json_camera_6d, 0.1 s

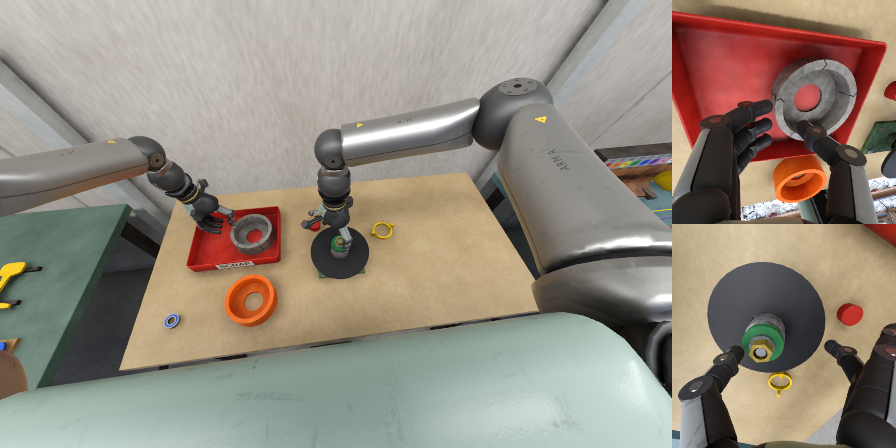R -3 29 695, 0 55 84, -59 -68 45, 95, tips 0 -57 145, 23 103 129, 0 55 147, -23 102 129. L -376 -1 762, 22 52 83, 97 -22 -11, 27, tips 0 23 145, 23 -21 147, 0 -21 147, -23 -21 146. Base. Head -7 56. Camera 743, 0 -55 -83
{"right": {"position": [-0.003, 0.029, 0.695], "rotation": [-0.810, 0.493, -0.318, -0.587, -0.677, 0.445], "gripper": 0.095, "thumb": [0.000, -0.057, 0.145], "index": [0.023, 0.103, 0.129], "middle": [0.000, 0.055, 0.147], "ring": [-0.023, 0.102, 0.129]}, "left": {"position": [-0.376, -0.001, 0.762], "rotation": [-0.127, -0.823, 0.553, 0.968, -0.224, -0.112], "gripper": 0.027, "thumb": [0.000, 0.023, 0.145], "index": [0.023, -0.021, 0.147], "middle": [0.000, -0.021, 0.147], "ring": [-0.023, -0.021, 0.146]}, "base": [0.000, 0.000, 0.000], "head": [-0.130, 0.979]}

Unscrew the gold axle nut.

{"right": {"position": [-0.003, 0.020, 0.701], "rotation": [-0.808, 0.495, -0.319, -0.588, -0.676, 0.444], "gripper": 0.095, "thumb": [0.000, -0.058, 0.145], "index": [0.023, 0.102, 0.130], "middle": [0.000, 0.056, 0.147], "ring": [-0.023, 0.102, 0.129]}, "left": {"position": [-0.376, -0.001, 0.762], "rotation": [-0.127, -0.823, 0.553, 0.968, -0.224, -0.111], "gripper": 0.027, "thumb": [0.000, 0.024, 0.145], "index": [0.023, -0.021, 0.147], "middle": [0.000, -0.022, 0.147], "ring": [-0.023, -0.021, 0.146]}, "base": [0.000, 0.000, 0.000], "head": [-0.132, 0.977]}
